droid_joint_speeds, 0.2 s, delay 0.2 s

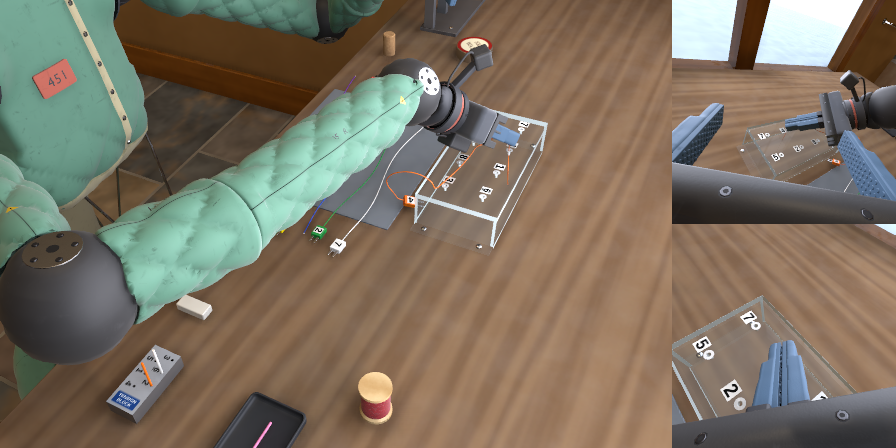R joints 96 28 -97 105 53 -43 -144, 839 137 82, 57 56 -59, 79 -57 23, 0. L joints 32 50 -5 123 -100 56 2, 745 304 219, 69 -69 -22, -68 -72 12, 110. Torso joints 462. Camera 972 -716 709, -33 65 -69, 91 40 -5

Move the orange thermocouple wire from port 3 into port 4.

[0.00, 0.00, 0.00, 0.00, 0.01, 0.00, 0.00, 0.76, 0.00, 0.00, 0.00, 0.00, 0.00, 0.00, 0.00, 0.00, 0.000]
